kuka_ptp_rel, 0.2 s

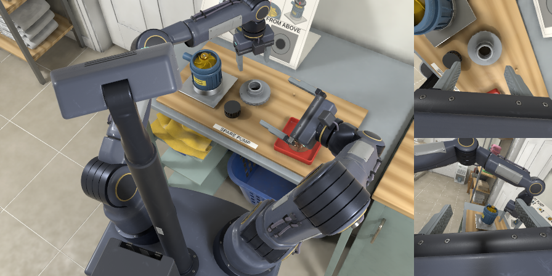R joints 19 -9 -7 132 69 79 25, 331 -141 362, 37 92 -7, 85 -31 42, 110. L joints -11 65 32 47 -47 86 -102, 612 10 164, 0 1 -100, 65 -76 -1, 76. Torso joints 566. Camera -342 -284 1244, 50 26 -83, 35 -93 -8

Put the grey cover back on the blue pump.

L: PTP_REL {A1 0.29, A2 1.99, A3 -1.61, A4 1.31, A5 0.51, A6 -3.67, A7 7.86}
